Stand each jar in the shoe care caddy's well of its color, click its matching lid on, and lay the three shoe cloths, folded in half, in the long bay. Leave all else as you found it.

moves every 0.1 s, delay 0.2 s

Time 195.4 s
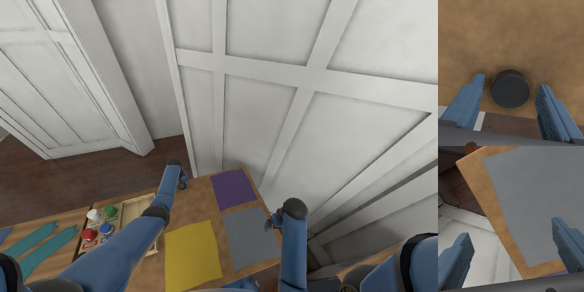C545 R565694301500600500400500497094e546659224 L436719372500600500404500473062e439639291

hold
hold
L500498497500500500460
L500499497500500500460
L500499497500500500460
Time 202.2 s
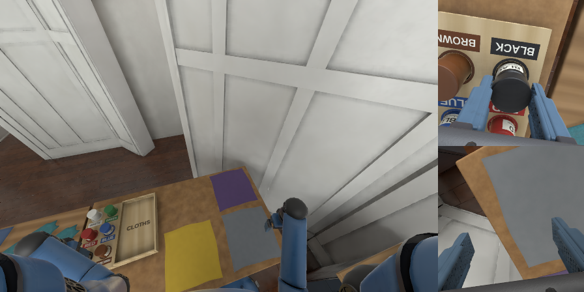C545 R565694301500600500400500497094e546659224 L343704277500600500404500473044e416656244

L500501499
hold
R499500499
hold
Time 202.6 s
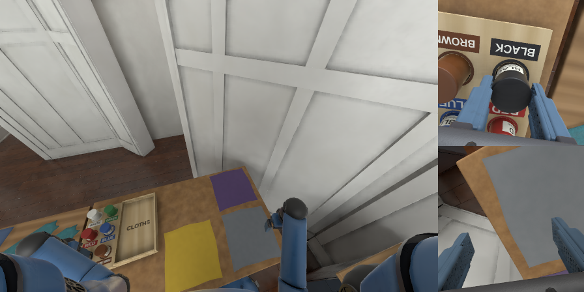C545 R565694301500600500400500497094e546659224 L343704278500600500404500473044e416656244

hold
hold
hold
L500502499
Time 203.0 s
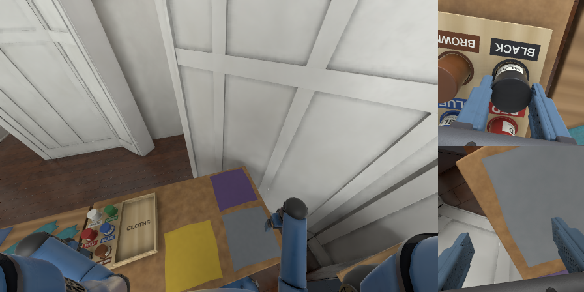C545 R565694301500600500400500497094e546659224 L343704277500600500404500473044e417656244

L500504499
L500506499
L500508499
L500510499
L500512499
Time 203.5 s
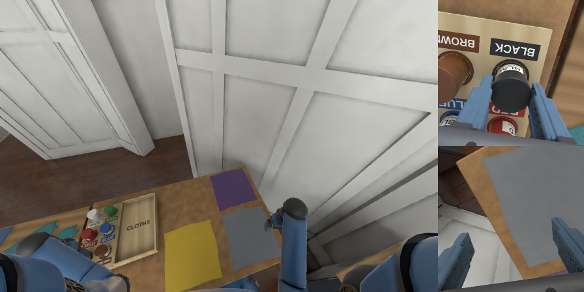C545 R565694301500600500400500497094e545659224 L343704278500600500404500473044e416656244

L501513500
L501515500
hold
hold
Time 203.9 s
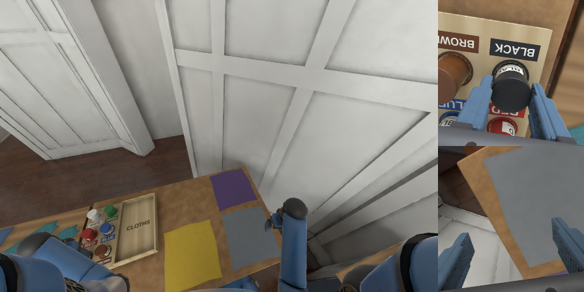C545 R564694301500600500400500497094e545659225 L342705278499600500404499473044e415656245

L500510499
L501505499
L501501499
L501498499
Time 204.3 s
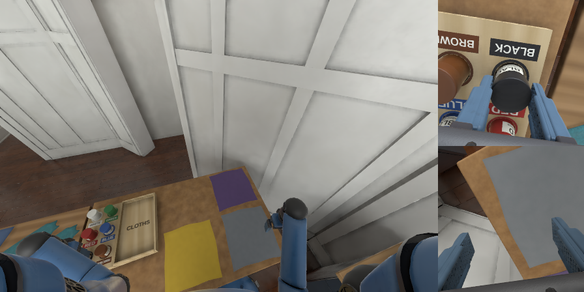C545 R564694301500600500400500497094e545659225 L342705278499600500404499473044e415656245

L501496499
L500495499
L500497499
L500499499
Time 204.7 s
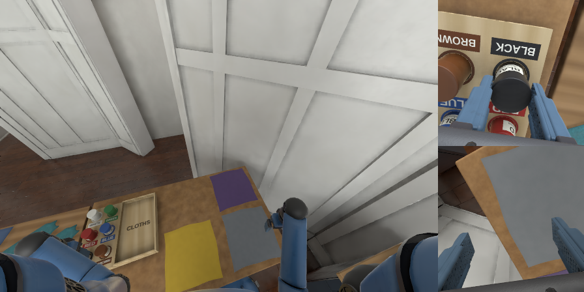C545 R565694301500600500400500497094e546659224 L344703277500600500404500473044e417656244

hold
hold
hold
hold
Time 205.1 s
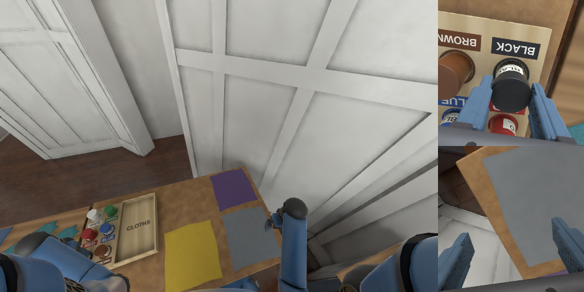C545 R565694301500600500400500497094e546659224 L343703277500600500404500473044e417656244

L500502498
L500504499
L500505499
L500504499501500500514
hold
